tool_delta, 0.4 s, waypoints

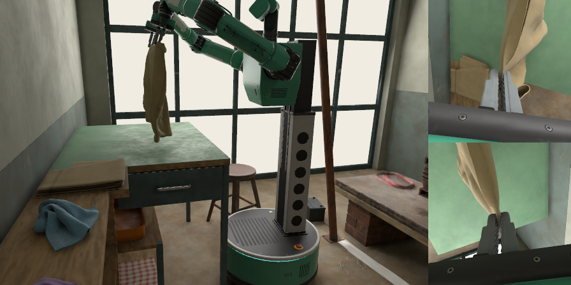R -355 -90 1833, -30 95 -8, -91 -31 -27, 5. L -271 -89 1561, -30 95 -9, 92 31 25, 5. Base. Camera 1225, 0 25 97, 100 -1 0

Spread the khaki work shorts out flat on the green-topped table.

R500512460500500500502 L499488461500500500501 B500500500
